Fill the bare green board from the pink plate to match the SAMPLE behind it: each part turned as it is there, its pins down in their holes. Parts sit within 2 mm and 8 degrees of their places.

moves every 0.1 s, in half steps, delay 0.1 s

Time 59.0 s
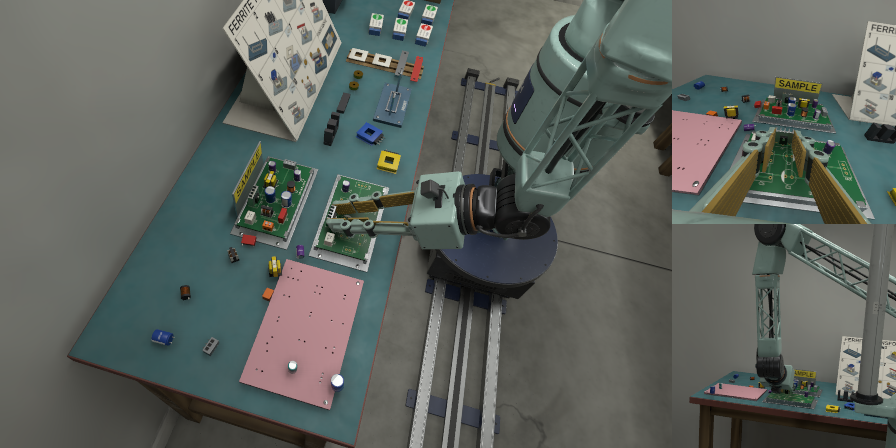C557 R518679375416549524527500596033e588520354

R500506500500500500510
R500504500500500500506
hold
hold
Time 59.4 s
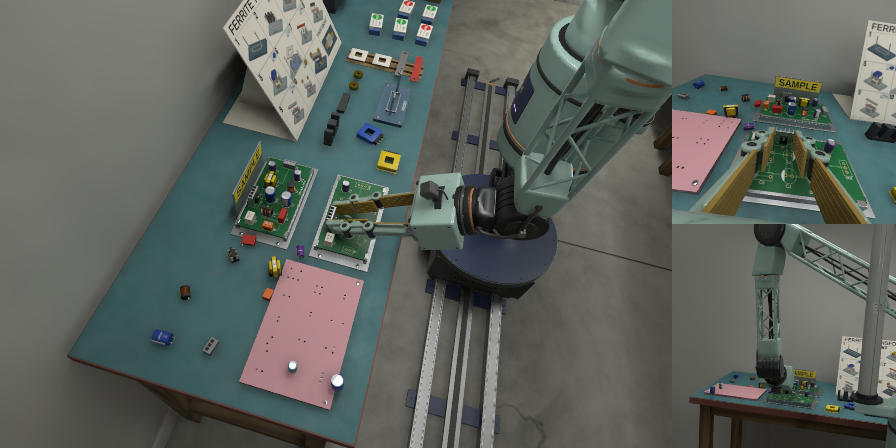C557 R518680376416549524527500596039e588521354

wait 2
R500486500
R496470496500500500515
R482454478500502500500
R463454457500504500500
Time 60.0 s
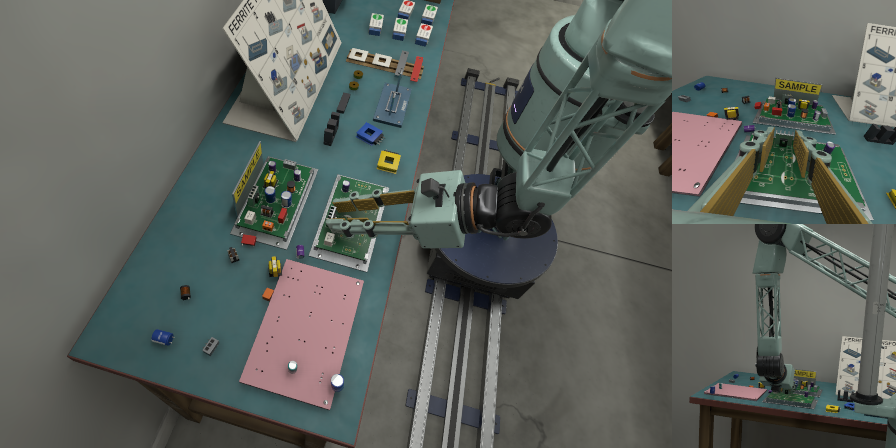C557 R518677375416549523527500596039e589518355

R445470433500506500500
R435488419500508502500
R427502409500508502500
R427506409500506502500
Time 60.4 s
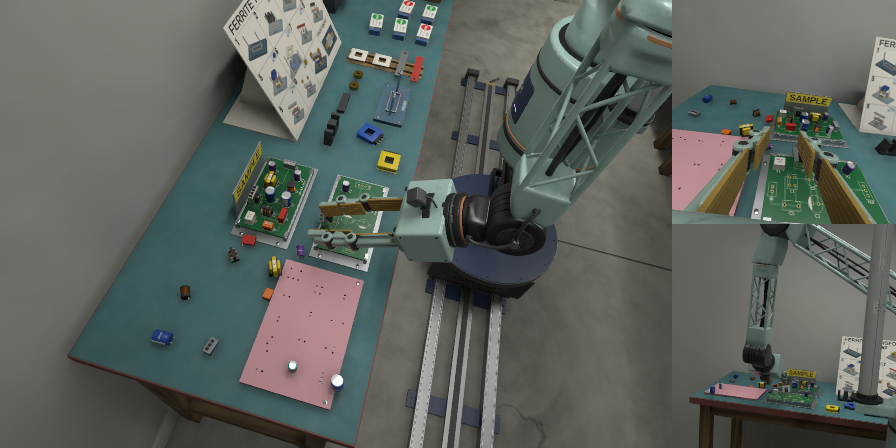C557 R508671363417549528531499595054e589514358

R427510409498504502500
R427512409498502502500
R427512411498502504500
R425512411498502504500
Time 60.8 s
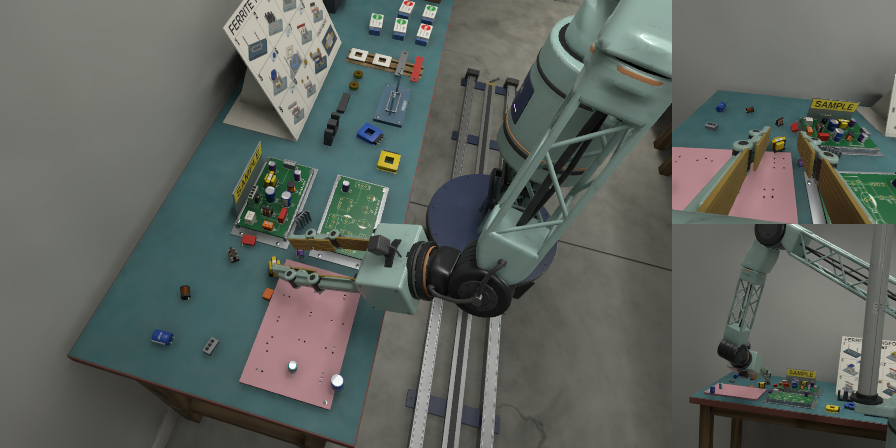C557 R493673345419549533538498593054e586523354

R425516411498502504500
R427516411498502504500
R427520411498502504500
R429520413498502504500
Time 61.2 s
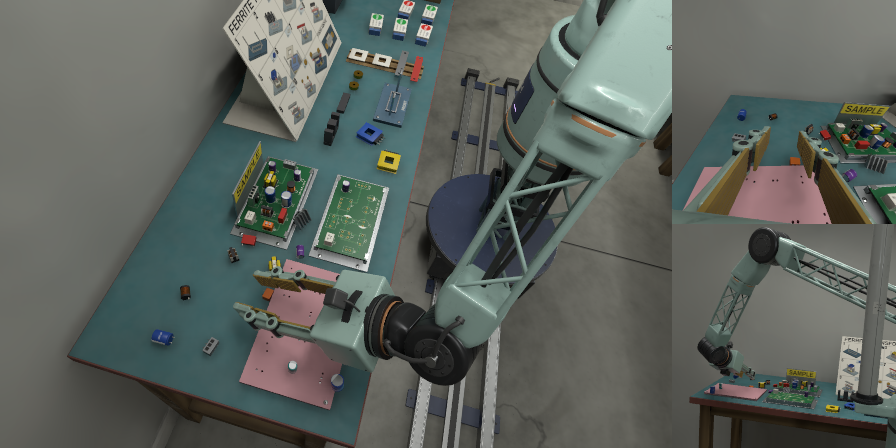C557 R478675326421548538543498590054e582537349

R437520427498500504500
R453518445
R470514466496496506500
R482510480
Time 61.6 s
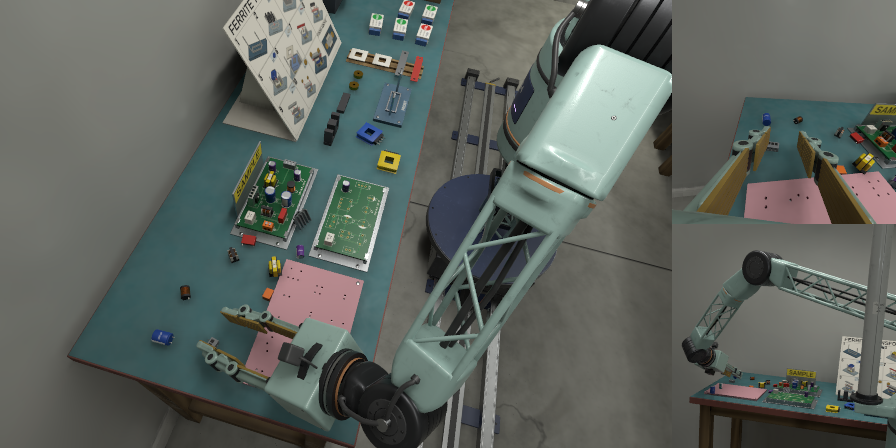C557 R466679311423548542547498588054e578555345

R492506492
R498504496500496502500
hold
R500502500
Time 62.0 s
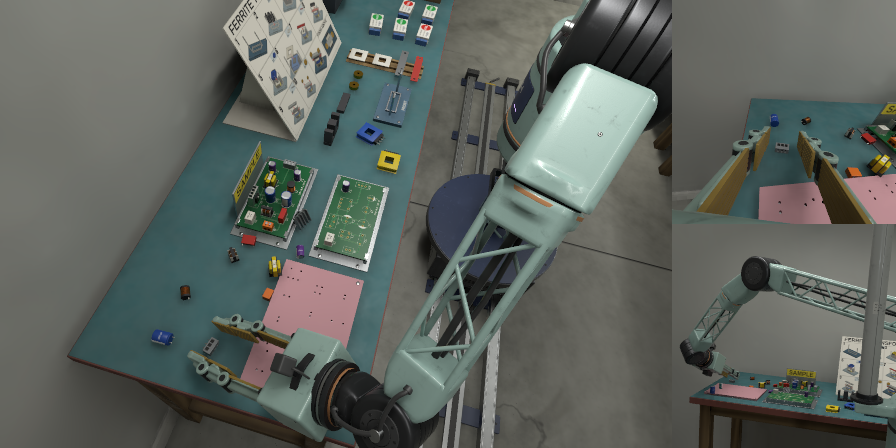C557 R463680309422547541546500589054e577559344

hold
hold
R500508500
R500516500
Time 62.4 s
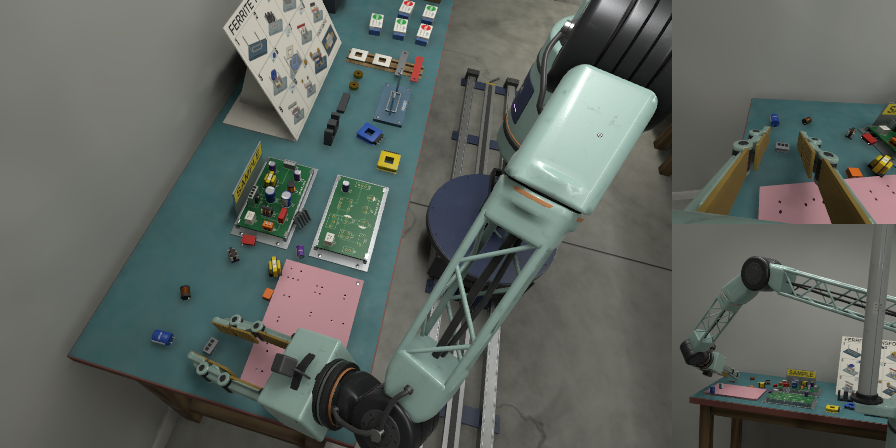C557 R463681309421547540545500589054e577558344

R500522502
R500518502
R500510500
R500506498
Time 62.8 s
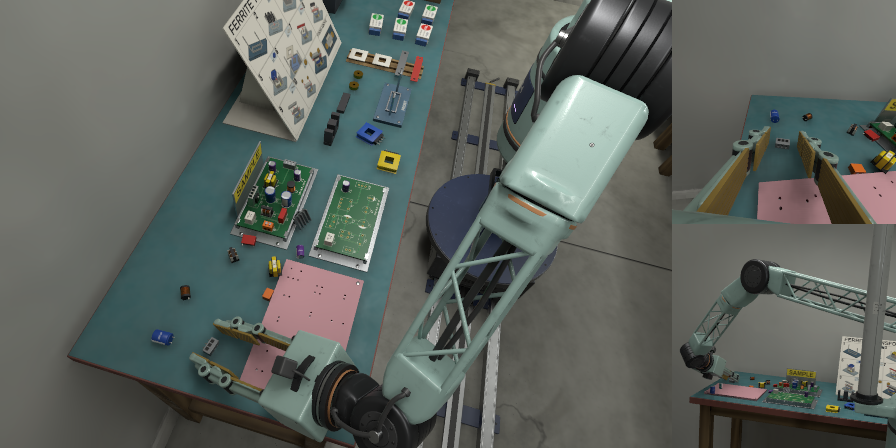C557 R463684309421547540546500589054e577561344

R500504498
hold
R500500500500500500460
R500500500500500500460
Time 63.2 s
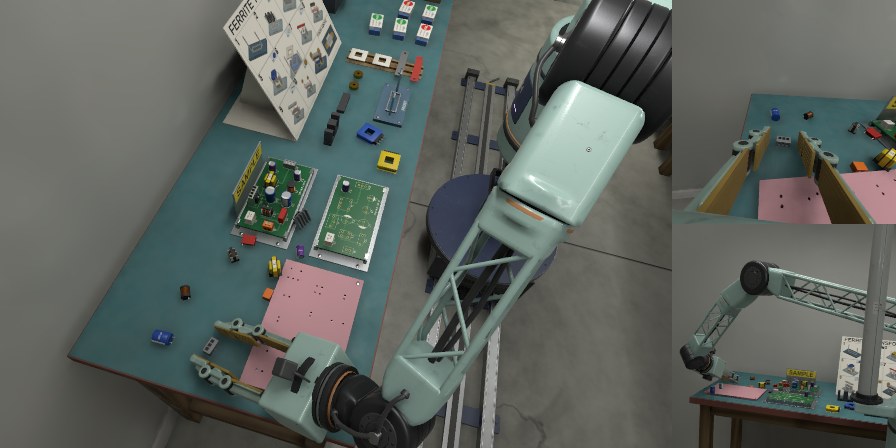C557 R463685309421547540545500589054e577562344

R500500500500500500460
hold
R500500500500500500460
R500500500500500500470
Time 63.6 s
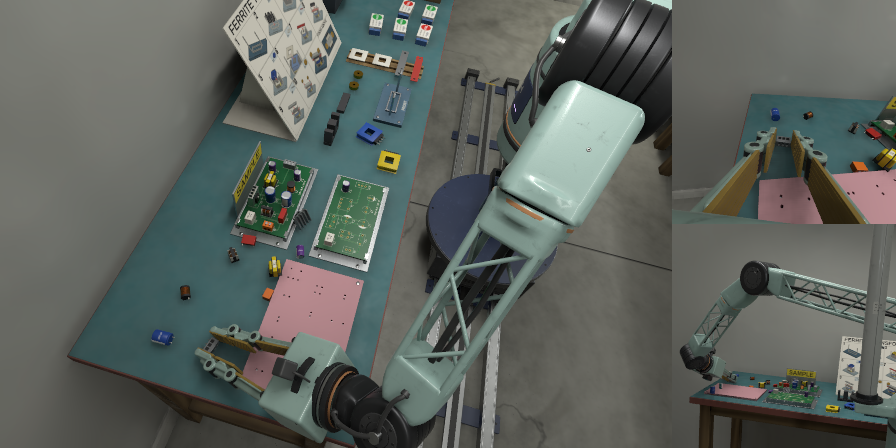C557 R463685309421547540545500589027e577562344

hold
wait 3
R500486500
R502468502498500498500
R510442516494500494500
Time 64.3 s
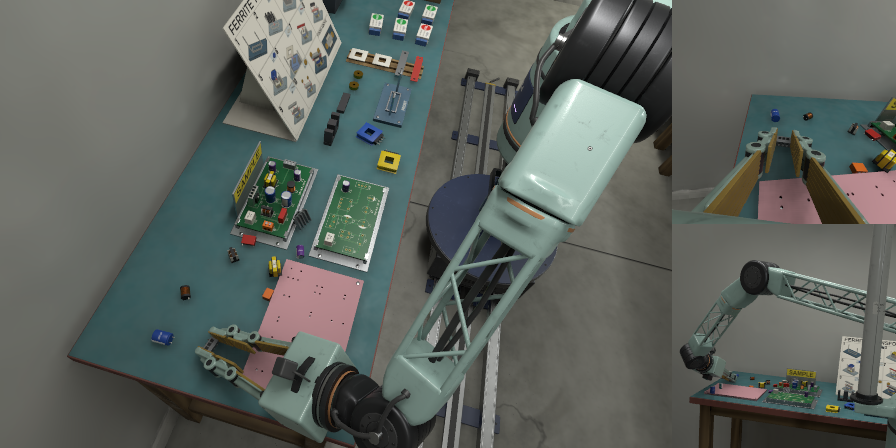C557 R463684309421546540545500589026e577562344

R520426532490500490500
R535436552482500484500
R545456563478504478500
R551472573474506474500
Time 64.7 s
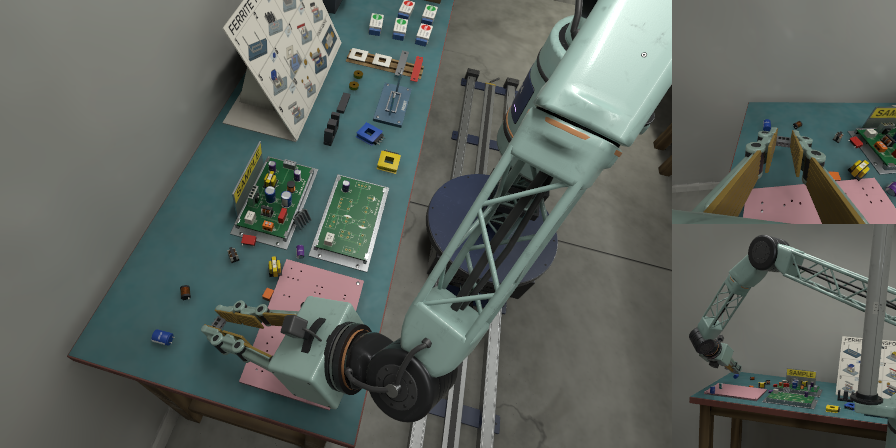C557 R468671316423554533543506590026e579541350

R553476577472510472500
R553480581470512470500
R551486579470514470500
R551488577468514472500
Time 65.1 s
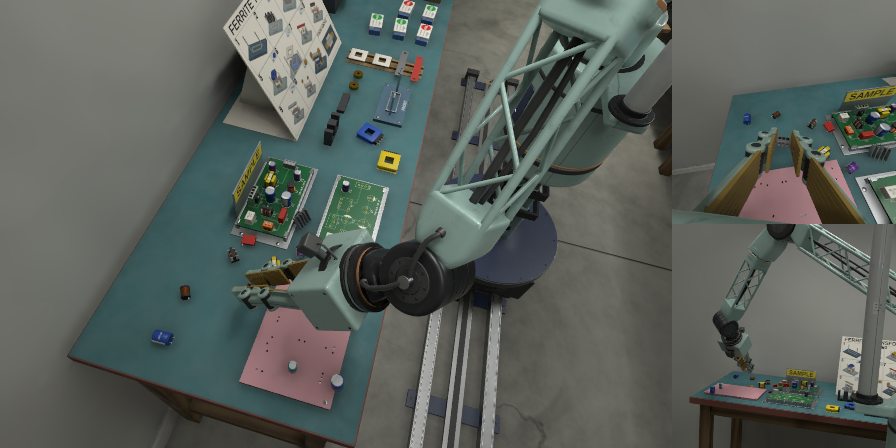C557 R479666331434571523548517586026e579514364

R551490575468516474500
R549492573470518476500
R547496571470518476500
R545496571472520476500
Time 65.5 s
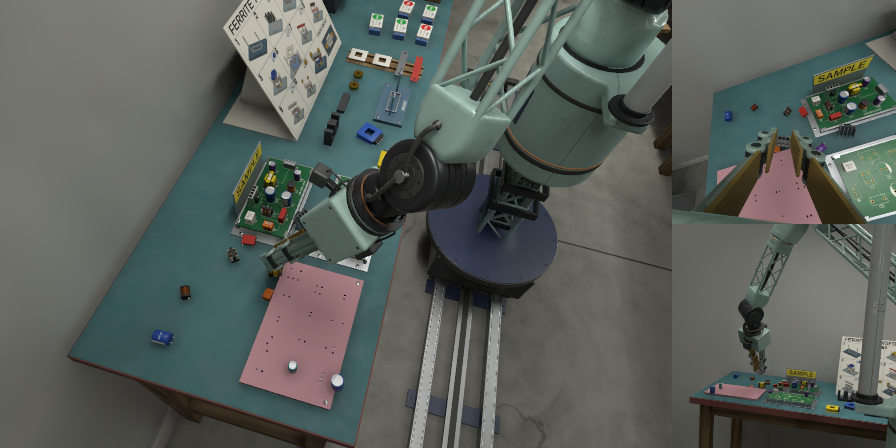C557 R490664346446584511560528575026e579496381

R545498571472520476500
R543500569472522476500
R543502567472522478500
R545502567472522478500
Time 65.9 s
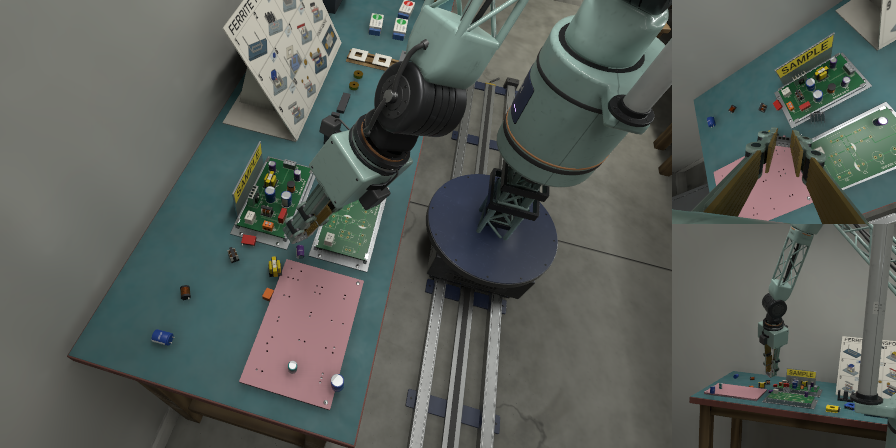C557 R499664360459591500573533560026e577485396

R545504567472524478500
R543506565474524480500
R545510565474524480500
R545514563474526480500
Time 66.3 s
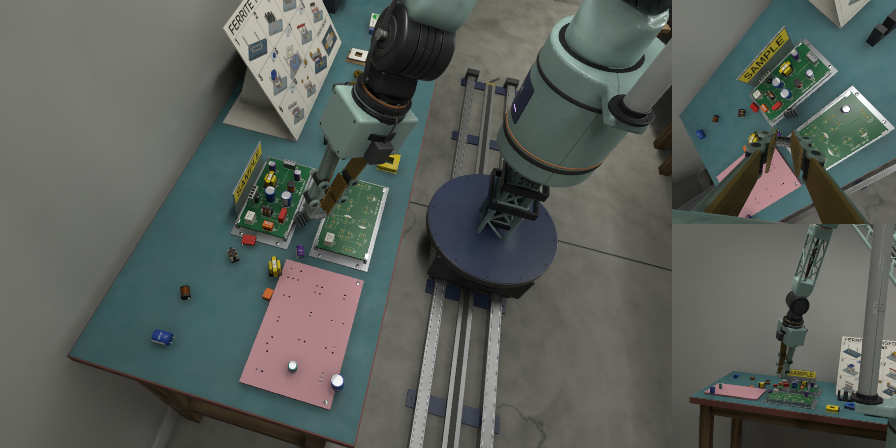C557 R507663372470595487585533541026e575477410

R547516563474526480500
R545516561476526482500
R549520561478526480500
R541514557478528480500
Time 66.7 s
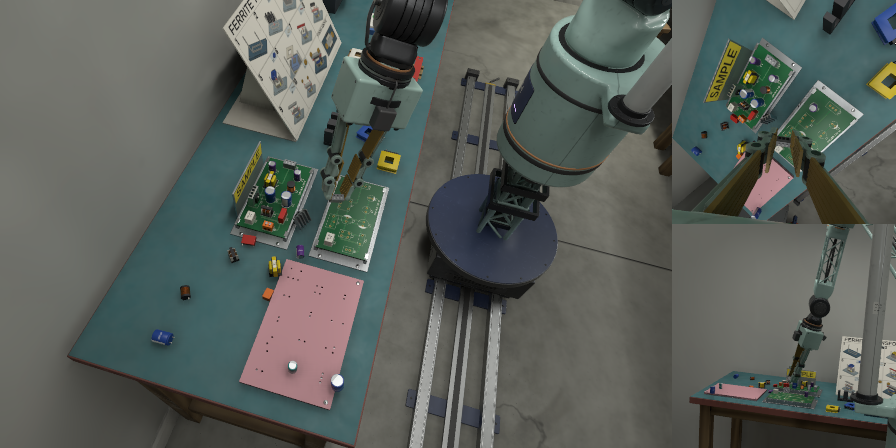C557 R515664385477594475594528518026e571474423

R541516555478528480500
R541516555478528480500
R537516553478528482500
R535520552480528480500
